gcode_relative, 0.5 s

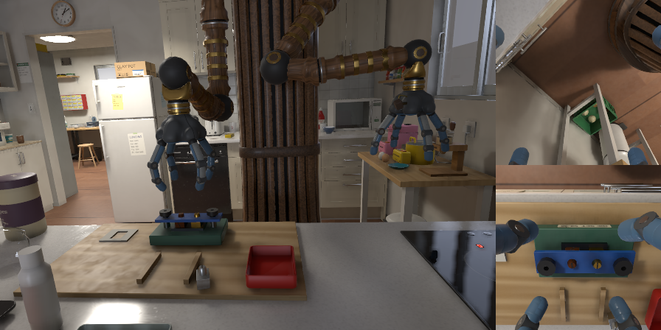R 493 -298 1015, 0 0 -100, 75 67 0, 119, tips 0 -70 179, 69 0 179, 0 69 179, -69 0 179. L 338 381 1044, 0 0 -100, 0 -100 0, 195, tips 0 110 179, 110 0 179, 0 -110 179, -110 0 179. Camera 1289 -91 1231, -97 -4 -22, -3 100 -5

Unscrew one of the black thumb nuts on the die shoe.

T1 G91 G1 X6.4 Y-10.0 Z-7.7 A0.0 B0.2 C-33.3 S90.8
T1 M100 (thumb) 0.0 16.2 -0.1
T1 M100 (index) -15.5 0.0 -0.1
T1 M100 (middle) 0.0 -15.5 -0.1
T1 M100 (ring) 15.5 0.0 -0.1
